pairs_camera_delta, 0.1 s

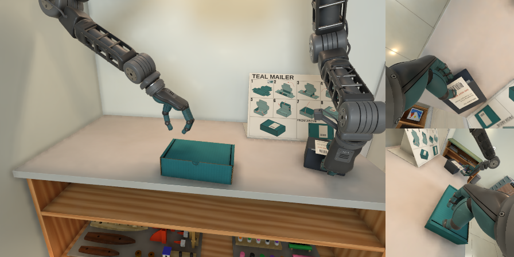R -50 -5 738, 2 91 42, 98 6 -17, 36, tips 15 21 124, 21 73 126, 4 72 125, -13 73 121. L 416 81 668, 41 3 91, 18 -98 -5, 30, tips 15 -24 124, 24 -69 125, 6 -69 125, -10 -41 66. Base. Camera 387, 2 -93 -36

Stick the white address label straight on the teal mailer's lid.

R: position x=+0 y=+0 z=+0 grip=+1 thumb thumb_x=+0 thumb_y=+0 thumb_z=+0 index index_x=+0 index_y=+0 index_z=+0 middle middle_x=+0 middle_y=+0 middle_z=+0 ring ring_x=+0 ring_y=+0 ring_z=+0 | L: position x=+2 y=-1 z=+3 grip=+1 thumb thumb_x=+0 thumb_y=+0 thumb_z=+0 index index_x=+0 index_y=+0 index_z=+0 middle middle_x=+0 middle_y=+0 middle_z=+0 ring ring_x=+0 ring_y=+0 ring_z=+0 | base forward=+0 left=+0 turn_left=+0.0
